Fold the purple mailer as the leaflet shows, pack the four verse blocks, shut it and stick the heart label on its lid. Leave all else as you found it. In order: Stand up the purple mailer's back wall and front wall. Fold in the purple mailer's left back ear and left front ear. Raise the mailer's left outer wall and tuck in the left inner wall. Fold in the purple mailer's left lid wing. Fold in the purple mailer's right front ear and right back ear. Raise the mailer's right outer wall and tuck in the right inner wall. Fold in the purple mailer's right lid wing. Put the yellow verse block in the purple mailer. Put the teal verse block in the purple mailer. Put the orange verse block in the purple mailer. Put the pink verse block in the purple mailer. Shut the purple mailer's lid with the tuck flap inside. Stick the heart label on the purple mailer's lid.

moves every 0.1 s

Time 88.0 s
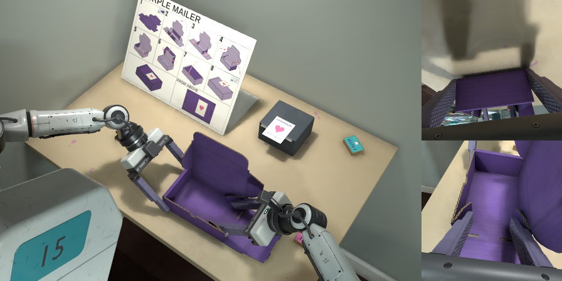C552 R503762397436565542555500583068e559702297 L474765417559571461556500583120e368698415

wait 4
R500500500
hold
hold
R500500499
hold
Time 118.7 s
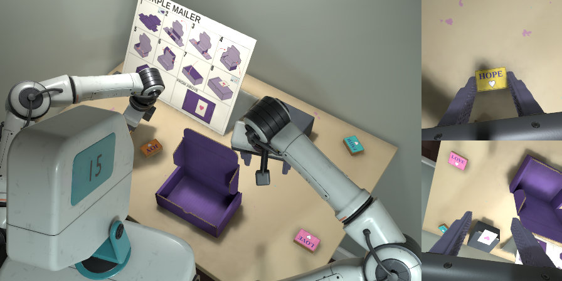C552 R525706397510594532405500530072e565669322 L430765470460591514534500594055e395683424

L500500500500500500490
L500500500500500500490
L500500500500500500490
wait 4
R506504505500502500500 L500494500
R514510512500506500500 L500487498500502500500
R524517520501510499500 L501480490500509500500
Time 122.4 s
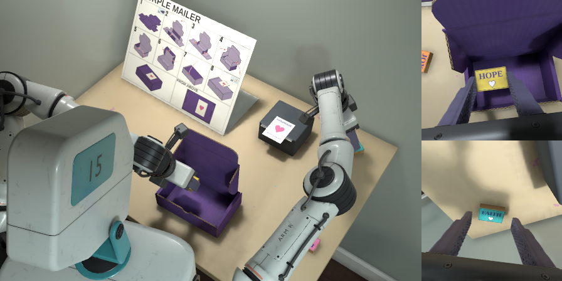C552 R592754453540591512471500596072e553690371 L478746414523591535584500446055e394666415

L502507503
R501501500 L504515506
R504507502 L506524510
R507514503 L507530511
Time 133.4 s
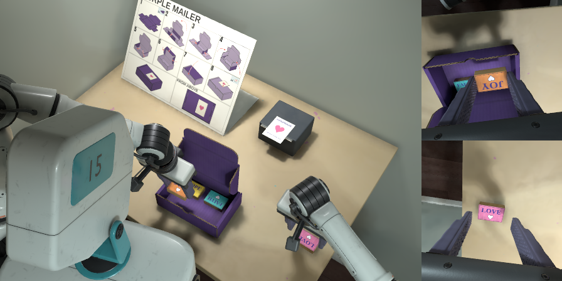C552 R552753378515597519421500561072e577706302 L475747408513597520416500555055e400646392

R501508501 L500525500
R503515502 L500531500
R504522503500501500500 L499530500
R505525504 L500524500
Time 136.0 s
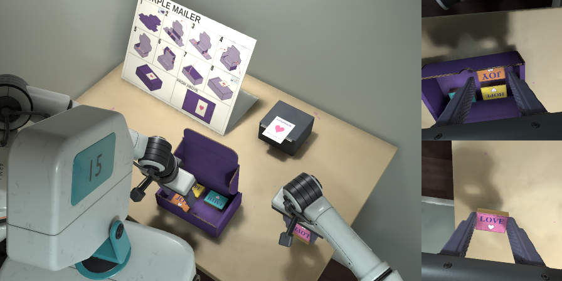C552 R548754382515597519421500561055e578703306 L474755409513597520416500555061e404648393

R458466512500498501500e494456533 L484469507500500499500
R451470509500497501500e489453534 L472473514501500499500e457498506
R447473505e485456533 L463479518502500499511e448506514
R445479503500498501500e480458535 L457484522502500499500e441514518
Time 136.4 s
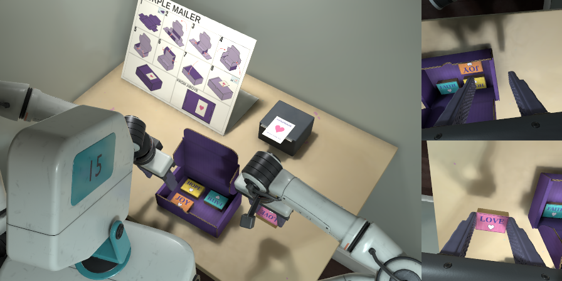C552 R526741386515597520419500559055e573683321 L461744415515596522416500555061e385648396

R443485505500497501500e475459537 L454486523502500499500e439520516
R443495510500497501500e470463541 L455487522502500499500e443522510
R445505515500498501500e466470545 L460488520502500500500e450523505
R451514521500498501500e465479547 L470491516502499500500e464521505
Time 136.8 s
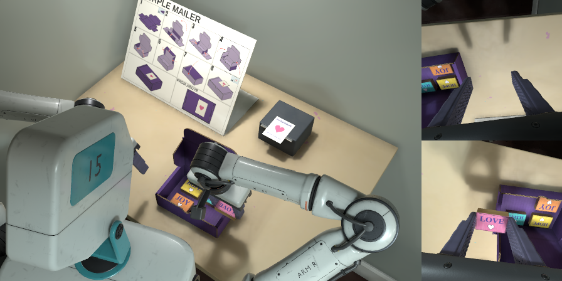C552 R502740391515597520417501556055e560666339 L442738424517595525416501555072e360657401

R458519524500498501500e467488544 L481495510e478514502
R470517521e475496533 L491498504
R481512516e485500520 L498499501
R491507509501499501500
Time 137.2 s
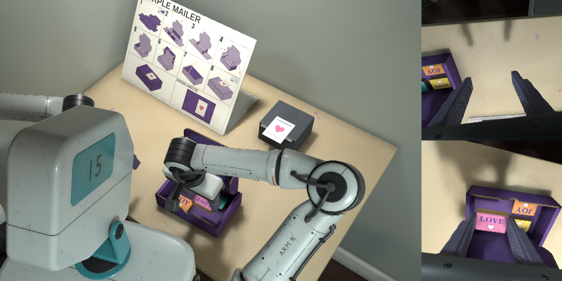C552 R490746398514597520416501555055e548663354 L439737426517595526416500554072e354661401

hold
hold
hold
hold
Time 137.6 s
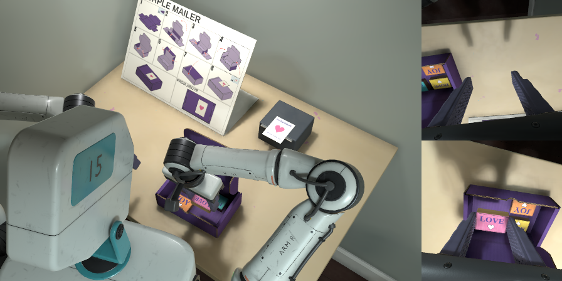C552 R490746399513597520416500554055e547663355 L439737426517595526416500554072e354661401

R500507500
R500515500
R501525500
R500531500
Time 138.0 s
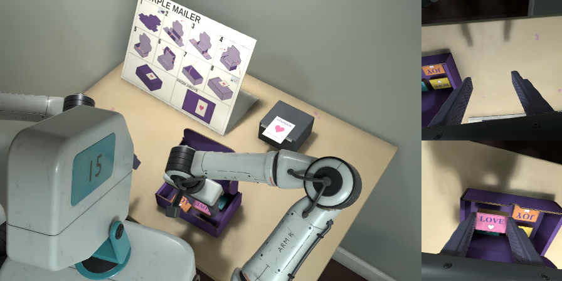C552 R490755399514597520416500555055e547665358 L439737426517595526416500554072e354661401

R500530500
R500524500e497506510
R500516500e498503506
R500510500500500500510e499502504
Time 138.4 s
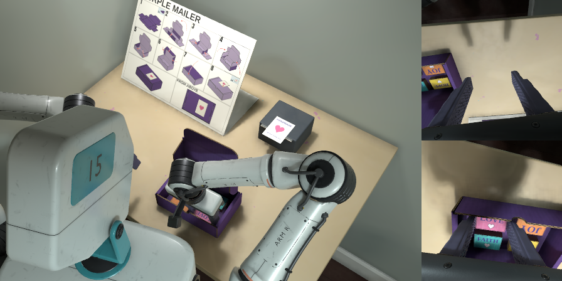C552 R490764399513597520416500554055e546668362 L439737426517595526416500554072e354661401

R500504500500500500506
hold
hold
hold
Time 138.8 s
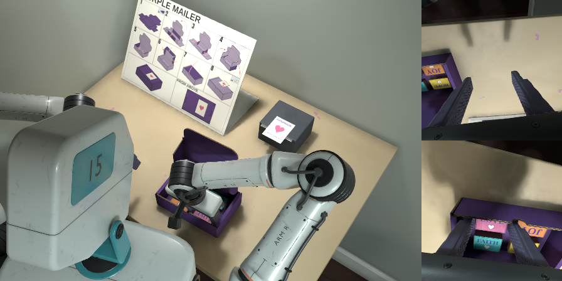C552 R490765399514597520416500554061e546669363 L439738426517595526416500554072e354661401

R500500500
hold
hold
R500494500
R500487500
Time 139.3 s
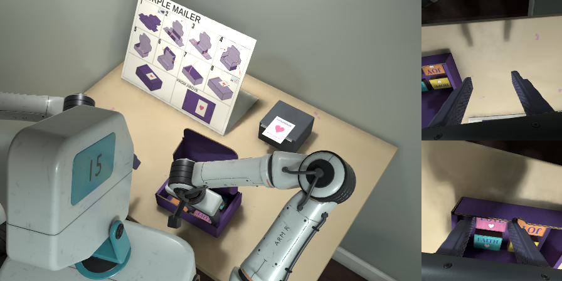C552 R490763399514597520416500554061e546668363 L439737426517595526416500554072e354661401

R500476500
R500466499
R501460494
R502459490e505486477
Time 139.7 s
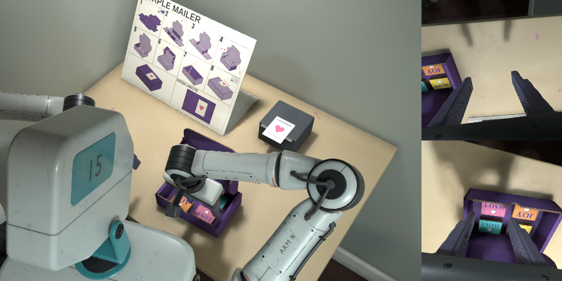C552 R490748397513597521416500554061e548665356 L439737426517595526416500554072e354661401

R502467489e504488480
R502479491e503493486
R501490495
hold
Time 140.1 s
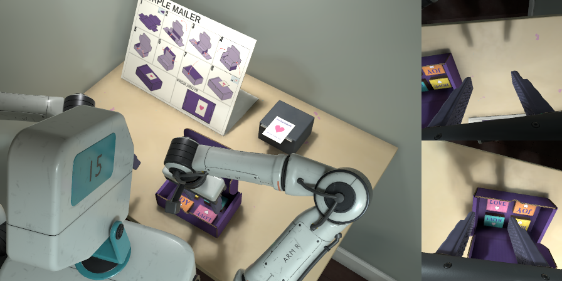C552 R491739394513597520416500554061e549661350 L439737426517595526416500554072e354661401

hold
hold
B499500499
B494500490
B485500474
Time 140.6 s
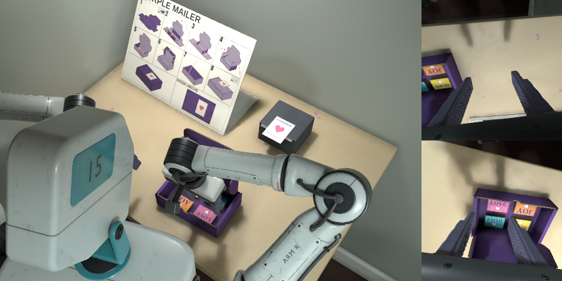C552 R491740393514597520417500555061e549661348 L440738426517595526417500555072e354661401

R501499499 B476501457
R501499498 L501499499 B468502445
B464502438
B464502437
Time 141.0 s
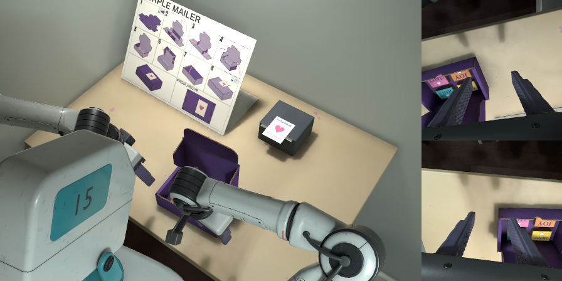C552 R497739371517597518426500568061e547661318 L451737412521595523426500568072e363661402

B467502443
B474501454
B483501469
B493500486
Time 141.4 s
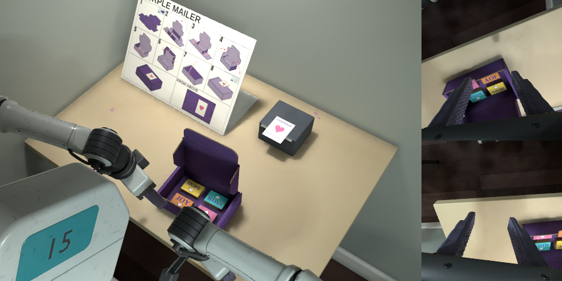C552 R499739351519597516437500578061e541661291 L459737398524595520437500578072e371661401

R500501502 L499501502
hold
hold
hold
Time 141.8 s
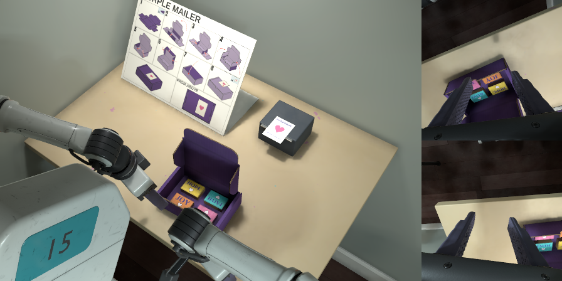C552 R499740351519597515437500578061e540661291 L460737399524595519437500578072e371661401

hold
R502502504500504503500
R504504508500508508513
R506506514500514513500
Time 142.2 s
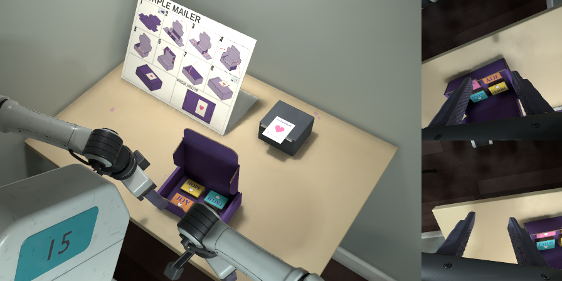C552 R500741354512598514444495583061e542663291 L460737398524595519437500578072e371661401

R509508520500519518524
R510509524500523521500
R511510526500525522535e517524496
R511509528500526523500e515523495
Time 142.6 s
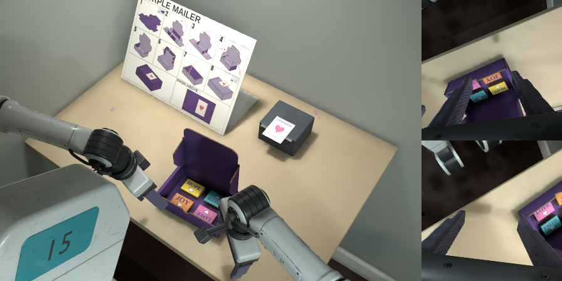C552 R505745365485598513481484597096e550673290 L460737398524595519437500578072e371661401

R512508529500526523510e514524495
R512508529501526523500e513524495
R512508529501526523511
R513507530501525523500
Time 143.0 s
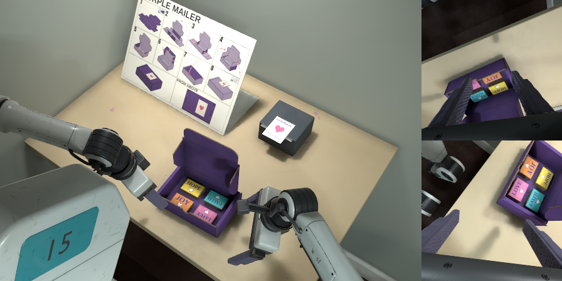C552 R510748377459588525526485595117e556684288 L460737398524595519437500578072e371661401

R513507530501525523511 L500499501500501500500
R510510527501524521500 L502493504501505500500
R505515523501523517500 L505484508502510499493
R496523516501520512500 L510474514503519498500
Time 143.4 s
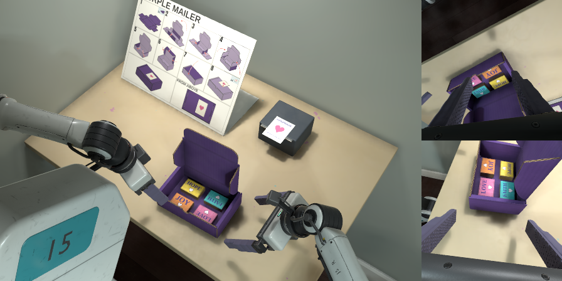C552 R514754389447573543561497579128e559694286 L461732401527594518447499585072e370662402

R487529510500516507500e502506497 L514466518504527497487
R482525510500509503500e499501508 L517463519505533497500
R481515514e497500517 L518464521505536497493
R489509514e497501517 L520467524506537497500
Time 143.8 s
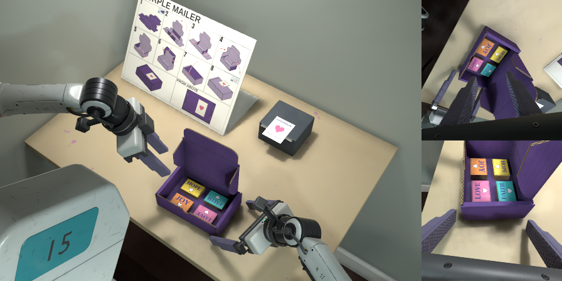C552 R506763394449571549570500572128e559696290 L469716410538592508494494600052e368667406

R498504512500497500500e498505514 L521472528506537496491
R497502510500490500500e497510519 L523480533506536496500
R492502510500486500500 L523490536506533496500
R491502507501488500500 L522502530504526497500
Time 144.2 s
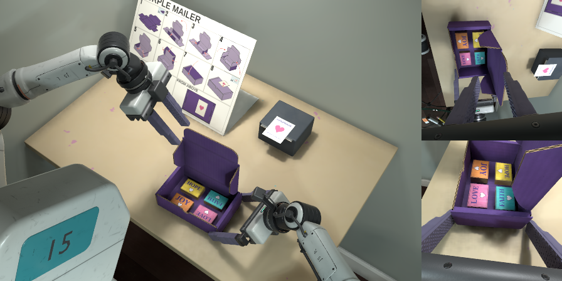C552 R504765399442571541558501581128e558700298 L479709424544590493544486589043e378673411

R493501503501493500490 L519512520503518498500
R496500500 L516520509503509499500
L513523502502502499460
R500500500500500500500 L510519498501500499460
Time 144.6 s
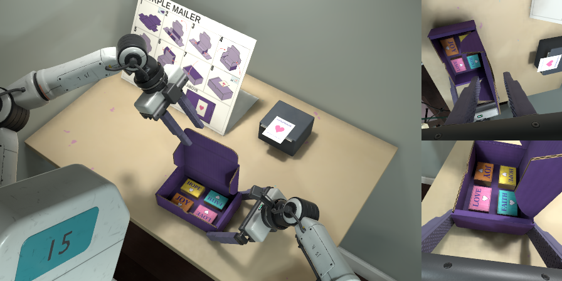C552 R502765399441570539555500584121e557701300 L485718427544589490554483582043e386678414

L506512499500500500460
R500500500 L503506500500500500460
L501502500
hold
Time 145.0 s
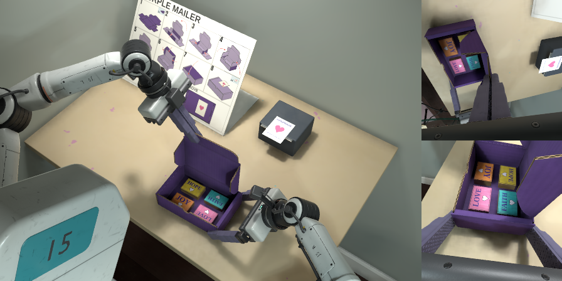C552 R503765399441570539555500583120e557701300 L486720427544589490554483582002e387679415

hold
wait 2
R500500500500499500495 L503501504504500497500e494497499
L506502509509500494500
L510506515514500491500
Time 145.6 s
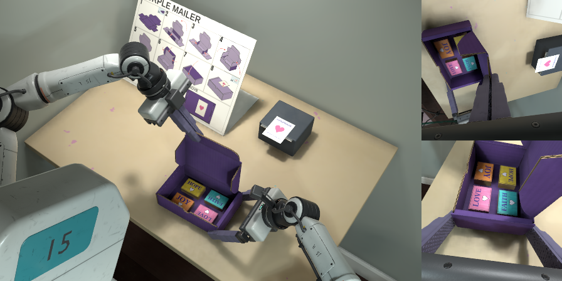C552 R503765399441570539555500583120e557701301 L487720429547588495553476581002e384678415

L513510521517500489500
L514515524517500489500
L514520524517499489500
L513523522517499489500
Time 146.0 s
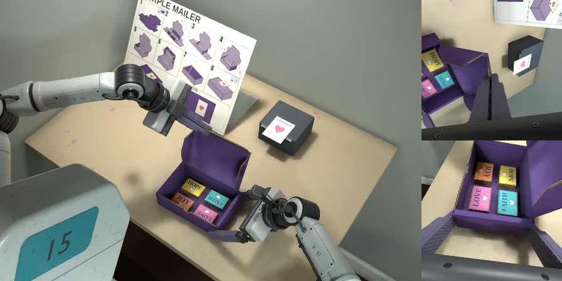C552 R503765399441570539555500583120e557701301 L494725438561577517546448571002e378681416

R499500499 L510524518515500490500
L507522513512500493500
L505518509509500494538e497505501
L503510505505500497500e499502500
